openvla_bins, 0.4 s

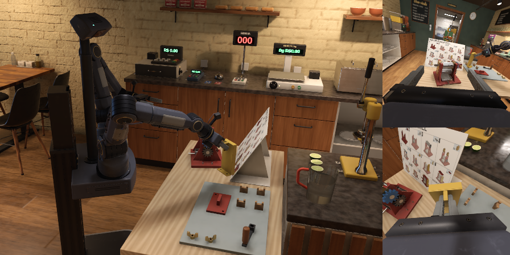R 151 87 1661, 64 48 60, 51 32 -80, 10. L -199 -138 2055, 94 21 -28, -32 22 -92, 110. Base. Camera 886, 3 -93 -36

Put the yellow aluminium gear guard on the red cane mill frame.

115 118 163 130 75 107 0 128 128 128 128 128 128 255 128 128 128
